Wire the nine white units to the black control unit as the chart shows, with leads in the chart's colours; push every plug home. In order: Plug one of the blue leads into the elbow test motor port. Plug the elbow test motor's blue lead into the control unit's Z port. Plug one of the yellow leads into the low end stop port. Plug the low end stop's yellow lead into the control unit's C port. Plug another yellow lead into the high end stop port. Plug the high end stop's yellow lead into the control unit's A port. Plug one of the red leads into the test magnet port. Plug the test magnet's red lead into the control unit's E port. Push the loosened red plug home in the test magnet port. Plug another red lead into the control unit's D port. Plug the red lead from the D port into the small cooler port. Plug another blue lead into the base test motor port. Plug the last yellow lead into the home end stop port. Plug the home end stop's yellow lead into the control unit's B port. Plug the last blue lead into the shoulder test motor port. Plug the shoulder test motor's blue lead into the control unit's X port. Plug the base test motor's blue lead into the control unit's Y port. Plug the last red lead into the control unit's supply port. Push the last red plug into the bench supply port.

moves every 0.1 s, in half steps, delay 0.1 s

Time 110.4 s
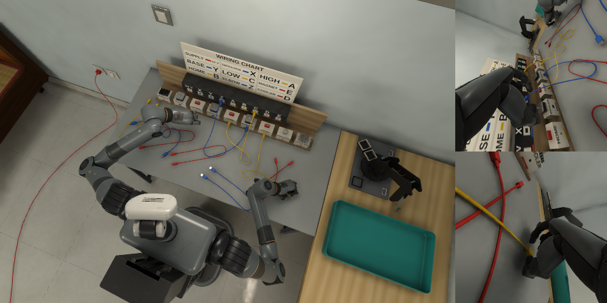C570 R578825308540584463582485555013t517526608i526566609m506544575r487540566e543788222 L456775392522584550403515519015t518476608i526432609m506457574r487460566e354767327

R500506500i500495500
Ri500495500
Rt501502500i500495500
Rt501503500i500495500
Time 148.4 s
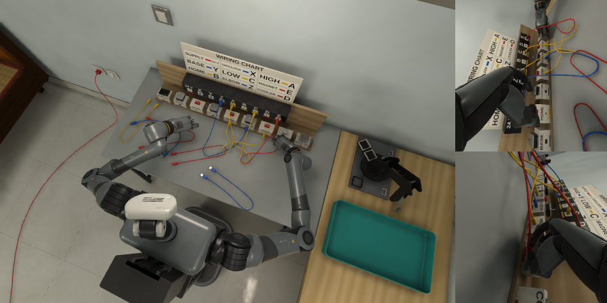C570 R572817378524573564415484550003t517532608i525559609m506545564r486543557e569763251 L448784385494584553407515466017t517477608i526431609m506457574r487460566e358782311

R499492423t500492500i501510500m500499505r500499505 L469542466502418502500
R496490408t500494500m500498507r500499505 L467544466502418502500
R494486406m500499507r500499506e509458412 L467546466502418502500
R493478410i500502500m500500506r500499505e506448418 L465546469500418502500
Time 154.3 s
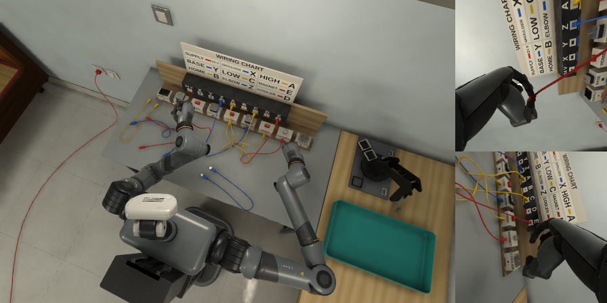C570 R573774347543584533460484591015t517524608i526569609m506544574r487540566e573738221 L446733388435534568435522427000t516467608i525445610m506455563r486457556e410789331

L496376497524542516500
L494376497526542515500
L495380495524540512500
L494386497521534510500
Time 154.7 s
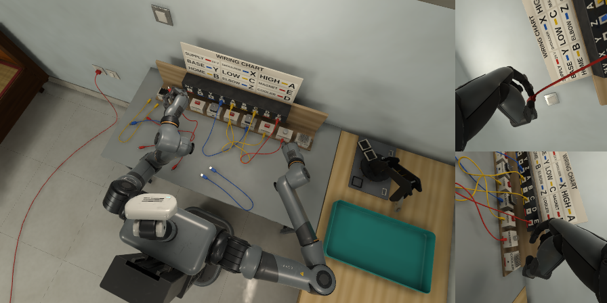C570 R573774347543584533460484591015t517524608i526569609m506544574r487540566e573738221 L445705388457513589414523455000t516467608i525445610m506455563r486457556e411780341

L496400497515522507500
L498414500510512504500
L500426500
L500430500
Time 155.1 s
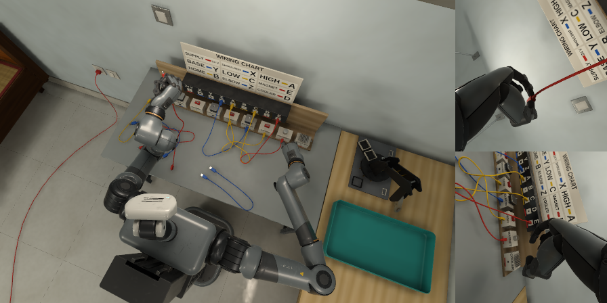C570 R573774347543584533460485591015t517524608i526569609m506544574r487540566e573738221 L445684388470503595407522470000t516467608i525445610m506455563r486457556e417766351

L500430500
L500430500
L500430500
L500432500
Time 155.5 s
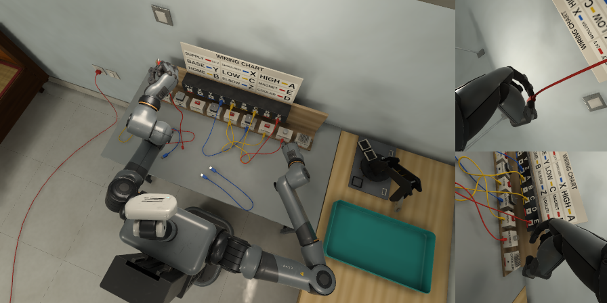C570 R573774347543584533460485591015t517524608i526569609m506544574r487540566e573738221 L445669388470503595407522470000t516467608i525445610m506455563r486457556e423751358

L500432500
L500438500
L500454500
L500470500
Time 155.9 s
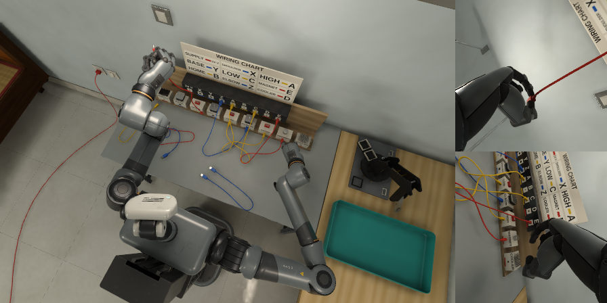C570 R573774347543584533460485591015t517524608i526569609m506544574r487540566e573738221 L445655388470503595407522470000t516467608i525445610m506455563r486457556e426737360

L500486500t503484492i499515490
Lt502488495i499511493m500499499
Lt502492496i499509495
hold
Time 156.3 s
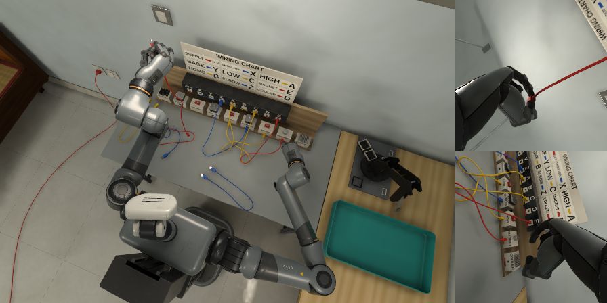C570 R573774347543584533460485591015t517524608i526569609m506544574r487540566e573738221 L445653388470503595407522470001t516467608i525445610m506455563r486457556e426736360

hold
hold
hold
hold
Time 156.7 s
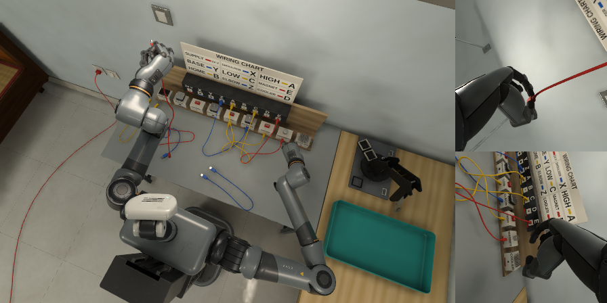C570 R573774347543584533460485591015t517524608i526569609m506544574r487540566e573738221 L445653388470503595407522470001t516468608i525445610m506454563r486457556e426736360

hold
hold
hold
hold
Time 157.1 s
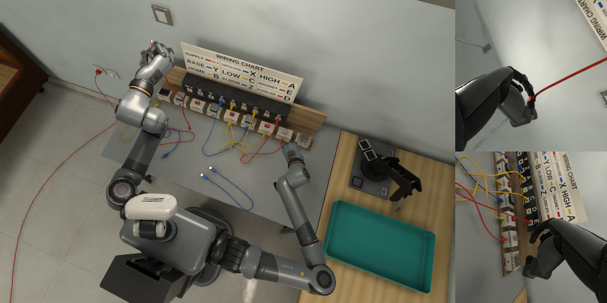C570 R573774347543584533460485591015t517524608i526569609m506544574r487540566e573738221 L445653388470503595407522470001t516468608i525445610m506454563r486457556e426736360

hold
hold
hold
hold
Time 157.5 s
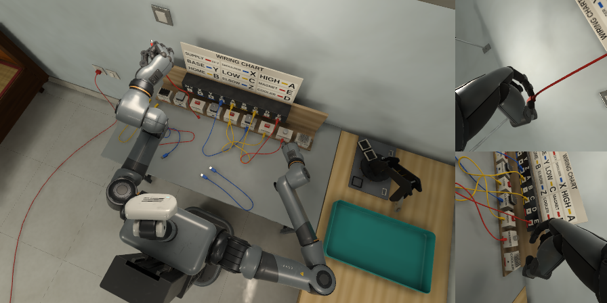C570 R573774347543584533460485591015t517524608i526569609m506544574r487540566e573738221 L445653388470503595407522470001t516468608i525445610m506454563r486457556e426736360

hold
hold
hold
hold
